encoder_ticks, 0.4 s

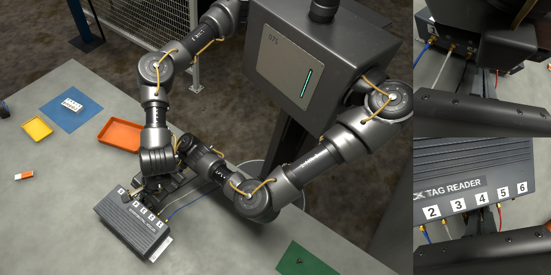R joints 85 -7 -112 60 -75 -12 -38, 613 -49 898, 26 -21 -94, 27 -92 28, 8. L joints 59 -2 -102 82 -9 -91 -48, 585 -56 898, 87 12 -48, 27 -92 27, 2. Torso joints 806. Base. Camera 668 385 1786, -34 -48 -81, -82 57 0
3020,1966,770,2731,1196,1910,1615,8,2719,2020,890,2981,1950,1008,1499,2,806,0,0,2048

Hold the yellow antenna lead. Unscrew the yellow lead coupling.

3009,2108,838,2828,1328,1985,1566,24,2718,2021,892,2982,1949,1007,1497,0,806,0,0,2048
